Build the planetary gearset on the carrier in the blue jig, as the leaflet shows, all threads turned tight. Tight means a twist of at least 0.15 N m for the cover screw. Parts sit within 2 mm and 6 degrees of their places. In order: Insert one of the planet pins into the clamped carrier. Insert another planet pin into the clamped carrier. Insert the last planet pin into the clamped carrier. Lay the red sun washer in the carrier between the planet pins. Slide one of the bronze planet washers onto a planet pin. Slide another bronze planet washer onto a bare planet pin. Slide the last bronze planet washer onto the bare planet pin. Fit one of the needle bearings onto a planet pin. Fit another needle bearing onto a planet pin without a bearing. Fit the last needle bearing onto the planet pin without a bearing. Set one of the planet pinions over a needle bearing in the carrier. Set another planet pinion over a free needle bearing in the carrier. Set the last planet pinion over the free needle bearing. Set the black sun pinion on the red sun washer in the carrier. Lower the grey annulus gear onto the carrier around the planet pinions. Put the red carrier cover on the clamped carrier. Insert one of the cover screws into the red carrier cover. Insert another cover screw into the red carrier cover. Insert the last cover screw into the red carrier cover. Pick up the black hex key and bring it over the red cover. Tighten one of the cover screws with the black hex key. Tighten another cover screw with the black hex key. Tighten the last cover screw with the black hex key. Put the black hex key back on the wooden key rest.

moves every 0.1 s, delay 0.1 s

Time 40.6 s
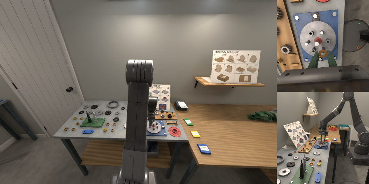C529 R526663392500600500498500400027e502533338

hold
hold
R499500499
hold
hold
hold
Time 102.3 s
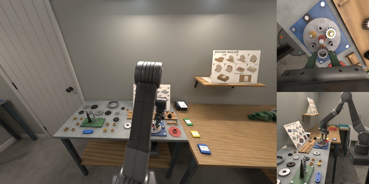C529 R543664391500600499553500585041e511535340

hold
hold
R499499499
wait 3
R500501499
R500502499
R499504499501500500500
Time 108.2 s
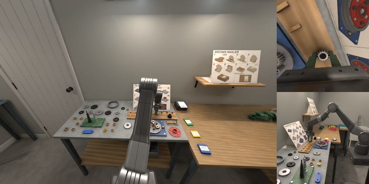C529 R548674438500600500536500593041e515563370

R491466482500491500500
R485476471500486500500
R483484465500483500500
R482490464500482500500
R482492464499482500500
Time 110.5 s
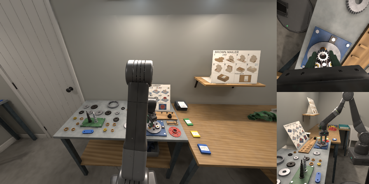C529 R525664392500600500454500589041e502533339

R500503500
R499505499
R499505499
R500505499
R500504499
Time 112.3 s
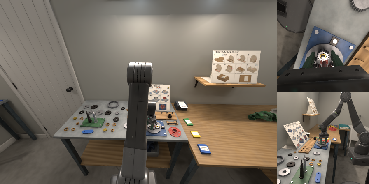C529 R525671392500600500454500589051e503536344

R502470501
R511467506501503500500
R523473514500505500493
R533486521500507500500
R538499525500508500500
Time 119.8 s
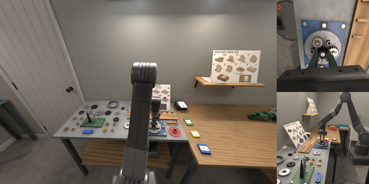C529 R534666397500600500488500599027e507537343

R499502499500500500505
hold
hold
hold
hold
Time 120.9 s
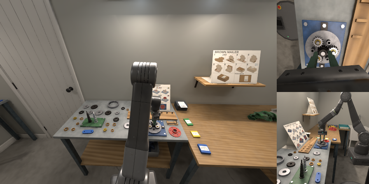C529 R534663397500600500488500599032e507536342

R499493499
hold
R500499499
hold
B501501500
B509505500
B522511500
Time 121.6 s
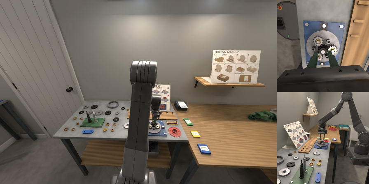C529 R534661397500600500488500599032e506534340

B535518500
B543522500
B543522500
B535518500
B522511500
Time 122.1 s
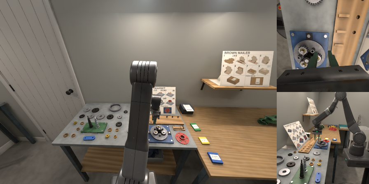C529 R534661396500600500488500599032e507534339

hold
hold
hold
hold
hold
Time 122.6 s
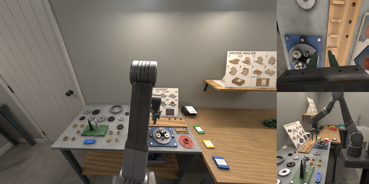C529 R534661396500600500488500599032e506534340

hold
hold
R486499508500503500538
R472498518500506500500
R462498525500508500500
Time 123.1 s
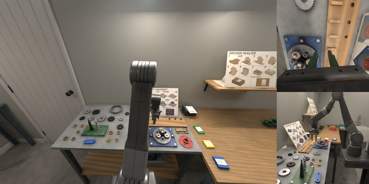C529 R532661398500600500490500600032e505535341

R459498528500509500500
R457498529500509500500
R457498529501509500500
R457498528501509500500
R457497528500509501500
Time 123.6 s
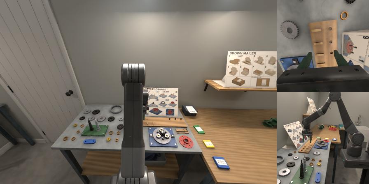C529 R508660415501600500508500600070e492539349

R457497529500509501500
R457498529500509500500
R457498529500509500500
R458498529501509501500
R458498529501509501500
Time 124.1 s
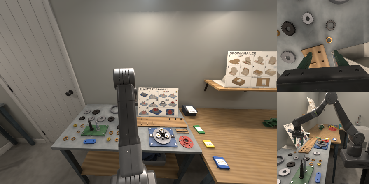C529 R484659432501600499526500597070e481547357

R458498529500509500500
R458498529500509500500
R458498528501509501500
R458498528501509501500
R460498527500509500500
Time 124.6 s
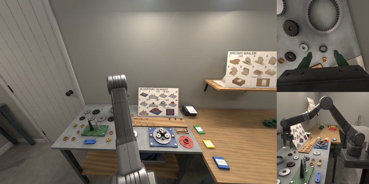C529 R463658446500600500540500591070e471557364

R466502523500507500500
R475505517501505500500
R488505509501503501500
R497503502
R501501499
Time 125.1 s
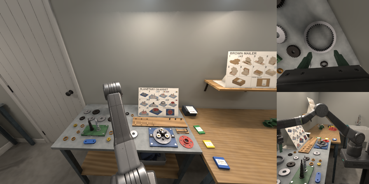C529 R447660457500600500551500586070e463570371

R501500499500500500500
hold
hold
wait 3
R502499499
hold
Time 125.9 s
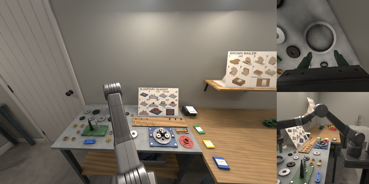C529 R447661457500600500551500586070e463571371

hold
hold
R492510501
R483521504500499500500
R479529505
R481529505500499500500
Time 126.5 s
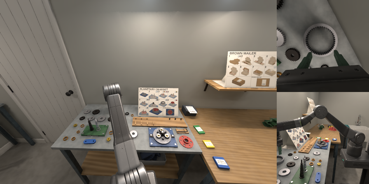C529 R443665458500600500551500586070e460575373

R489524503
R497517500
R501508499
hold
hold
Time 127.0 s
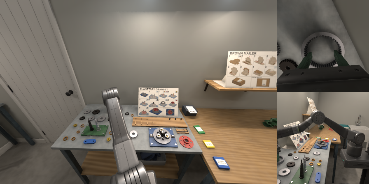C529 R438677460500600500550500587070e457583376

R501499499501500500521
hold
hold
hold
hold
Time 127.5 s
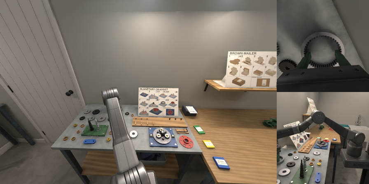C529 R438677460500600500550499587087e457583376

hold
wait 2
R501482499
R502465498500500500504
R509452493
R518454486500500501506
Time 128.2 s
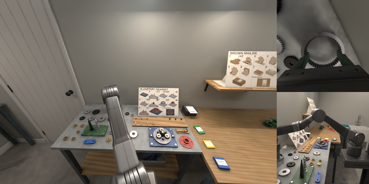C529 R439668459500600500550500587088e457579374

R529465478
R537479471500500500507
R542489467
R542492467500500500508
R542493467
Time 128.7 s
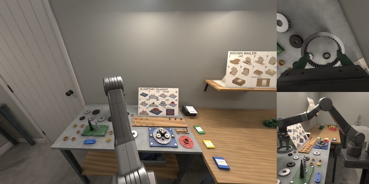C529 R456657445500600500550500587089e467559364

R542493467500500500509
R542494467
R542494467500500500511
R541494467
R541493467499500500512
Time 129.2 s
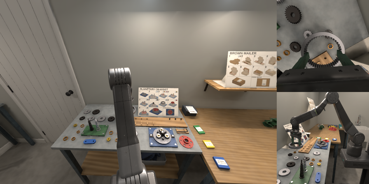C529 R479655428500600501550500587090e479544352

R542494467
R542494467
R542494467500500499500
R541494467
R541494467
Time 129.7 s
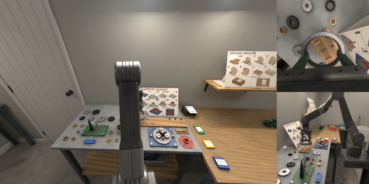C529 R502653410500600500550500587090e490535341

R541494467
R541494467
R541494467
R541494467
R541494468500500500500
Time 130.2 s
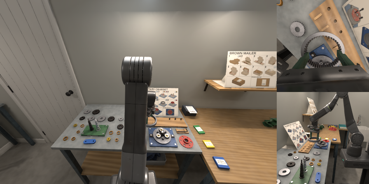C529 R527652391500600500550500587090e502528329

R541494468
R540497469
R534506473
R527516478
R516522487
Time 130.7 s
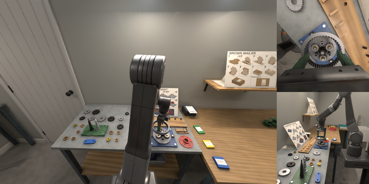C529 R546654377500600500550500587090e509527324

R507523493
R502515498
R500505499
R499500499
hold
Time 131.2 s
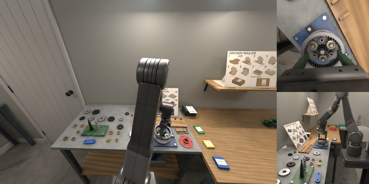C529 R549663374500600500550500587090e514530330

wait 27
R499497499
R499499499
R498500499
R498501499
R499502498
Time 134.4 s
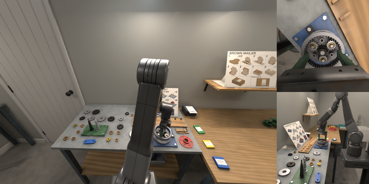C529 R549664374500600500550500587090e514531331

R499502498
R499502499
R499502500
R500502499
R500502499
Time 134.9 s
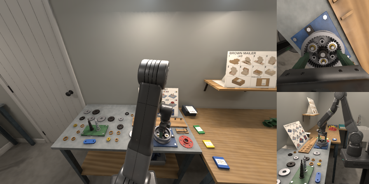C529 R549667374500600500550500587090e515532333

R499500499
hold
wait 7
R499497499500500500490
hold
hold
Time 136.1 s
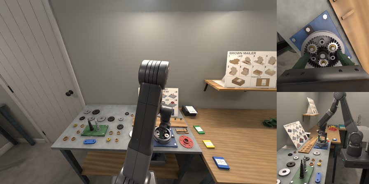C529 R549669374500600500550500587090e515533335

hold
R499497499
hold
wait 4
R499500499
R498500499
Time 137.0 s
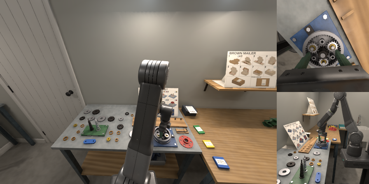C529 R549668374500600500550500587080e515533334

hold
hold
R499496500
R499483501501501500500
R498471503501504500460
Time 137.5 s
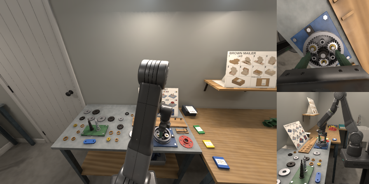C529 R548667374500600500550500587080e515532334

R494474509500509500460
R491485515499515500460
R491496519500518500500
R491502519500518500460
R490503519500518500460
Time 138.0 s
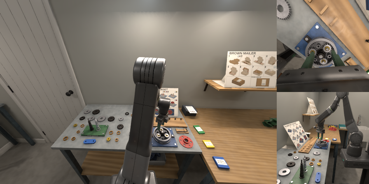C529 R545658382500600500569500572044e511530330

R490504519500517500460
R491505519500517500500
R491506518500517500500
R492509513500514500500
R495510509501509500500
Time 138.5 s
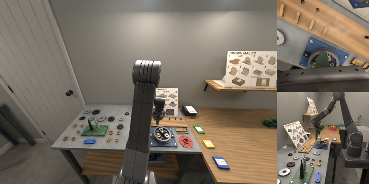C529 R540662392500600499590500544000e509534339

R498506504501504500500
R499501500
hold
hold
R500508499
R501517499
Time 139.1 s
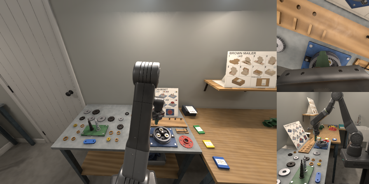C529 R539664394500600500591500541000e509535341

R501518499
R501514499
R501508496
R502502494
R501499495
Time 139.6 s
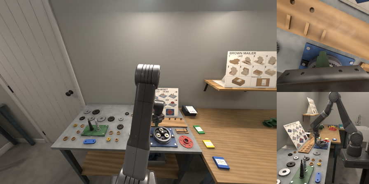C529 R540672393500600500591500541000e511539346

R500499497
R500499497
R500499498
R499499500
R498499503
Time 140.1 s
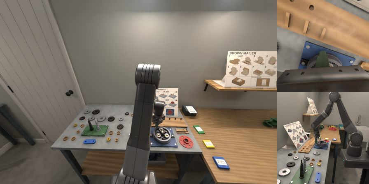C529 R541672392500600500591500541000e511538345

hold
hold
R499499499
hold
R500497499
R502484498
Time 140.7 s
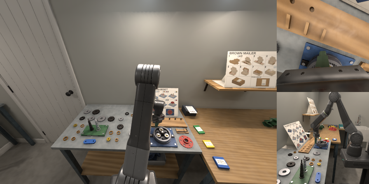C529 R540671393500600500591500541000e511538345

R506471496500501500540
R519473487500500500540
R533482480500500500540
R541490476500500500540
R543495475500500500532
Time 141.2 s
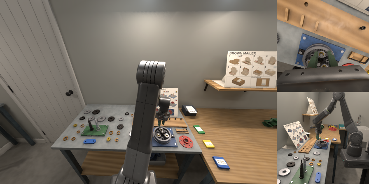C529 R551661387500600500591500541041e513534337

R543497474
R543497474
R543496475
R543496475
R543497474
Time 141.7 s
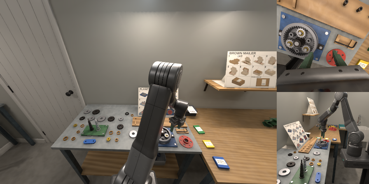C529 R577659372499600500591500541062e527534330

R541497475
R534500480
R524504486
R512506492
R503504497
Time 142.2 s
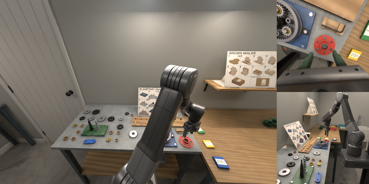C529 R593660363499600500591500541062e536536328

R499502499
R499501500
hold
hold
hold
R500512500500500500494
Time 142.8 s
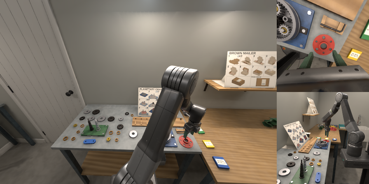C529 R594661363500600500591500541062e537537329

R501526501
R501533502500501500500
R500531501
R499524500
R499516500
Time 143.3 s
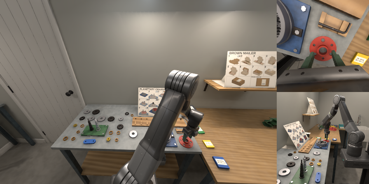C529 R594674364500600500592500540056e543544335

R499508500
R499502499
hold
hold
R499499499500500500477
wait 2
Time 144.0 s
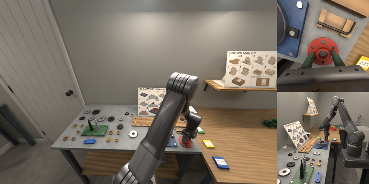C529 R594678364500600500592500540056e545546337

hold
hold
hold
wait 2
R500482500
R497465500
